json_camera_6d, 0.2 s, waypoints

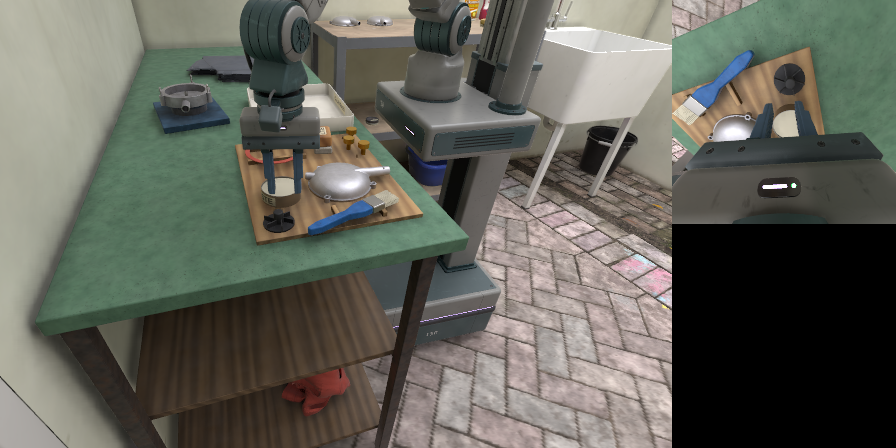R -83 -64 596, -3 80 61, -100 3 -9, 31. Base. Camera 1195, 3 -80 -60
{"arm": {"position": [-0.083, -0.064, 0.596], "rotation": [0.089, 0.605, -0.791, -0.995, 0.028, -0.091], "gripper": 0.031}, "base": [0.000, 0.000, 0.000]}

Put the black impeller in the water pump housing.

{"arm": {"position": [-0.091, -0.038, 0.575], "rotation": [0.090, 0.600, -0.795, -0.995, 0.025, -0.094], "gripper": 0.031}, "base": [0.000, 0.000, 0.000]}
